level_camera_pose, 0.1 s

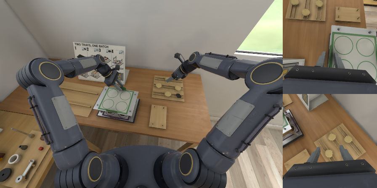R 201 544 545, -38 87 31, 64 0 77, 65. L -143 593 499, 48 87 -11, -20 -1 -98, 28. Base. Camera 719, 0 80 60, 100 0 0
R550636386462587531564500577065 L464648375548587489480499402028 B500500500

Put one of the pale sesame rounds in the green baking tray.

R546635392 L461642376548587490481499402028
